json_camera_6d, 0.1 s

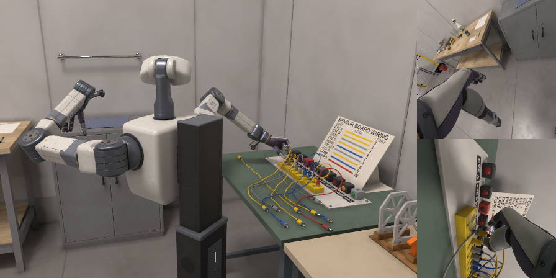R 424 99 1895, 47 73 -49, 82 -16 55, 3, tips 16 35 124, 16 60 125, 7 45 63, -10 43 56, -22 42 51. L -592 -35 1613, 0 96 29, 80 17 -57, 96, tips 15 12 123, 21 -106 124, 4 -106 125, -13 -107 122, -28 -104 102. Base. Camera 710, 0 -96 -29
{"right": {"position": [0.424, 0.099, 1.895], "rotation": [-0.319, 0.661, 0.679, 0.822, -0.164, 0.545], "gripper": 0.003, "thumb": [0.016, 0.035, 0.124], "index": [0.016, 0.060, 0.125], "middle": [0.007, 0.045, 0.063], "ring": [-0.010, 0.043, 0.056], "little": [-0.022, 0.042, 0.051]}, "left": {"position": [-0.592, -0.035, 1.613], "rotation": [0.594, -0.230, 0.771, 0.805, 0.172, -0.568], "gripper": 0.096, "thumb": [0.015, 0.012, 0.123], "index": [0.021, -0.106, 0.124], "middle": [0.004, -0.106, 0.125], "ring": [-0.013, -0.107, 0.122], "little": [-0.028, -0.104, 0.102]}, "base": [0.000, 0.000, 0.000]}

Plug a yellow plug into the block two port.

{"right": {"position": [0.424, 0.104, 1.896], "rotation": [-0.319, 0.660, 0.680, 0.822, -0.164, 0.545], "gripper": 0.000, "thumb": [0.016, 0.042, 0.122], "index": [0.017, 0.053, 0.122], "middle": [0.007, 0.045, 0.063], "ring": [-0.010, 0.043, 0.056], "little": [-0.021, 0.042, 0.051]}, "left": {"position": [-0.592, -0.034, 1.613], "rotation": [0.594, -0.230, 0.771, 0.805, 0.172, -0.568], "gripper": 0.096, "thumb": [0.015, 0.012, 0.123], "index": [0.021, -0.106, 0.124], "middle": [0.004, -0.106, 0.125], "ring": [-0.013, -0.107, 0.122], "little": [-0.028, -0.104, 0.102]}, "base": [0.000, 0.000, 0.000]}
